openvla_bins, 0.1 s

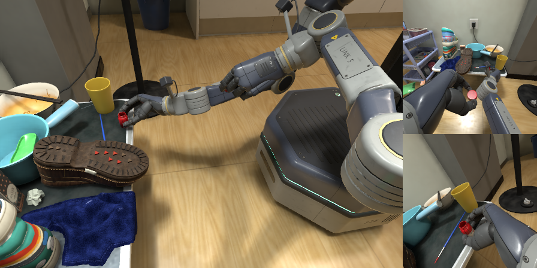R -236 -46 743, -78 62 -1, -50 -63 59, 25, tips 15 27 124, 24 66 125, 6 66 125, -10 40 66, -22 39 60. L 71 -121 604, -40 23 89, 82 -35 46, 11, tips 15 -29 124, 15 -65 125, 6 -45 63, -10 -43 56, -22 -42 51. Camera 794, 3 -70 -71

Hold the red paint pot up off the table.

128 128 128 128 128 128 23 128 124 127 127 133 128 128 129 127 128 128 128 128 128 128 128 128 128 128 128 128 0 128 128 128 128 128 128 128 128 128 128 128 128 128 128 128
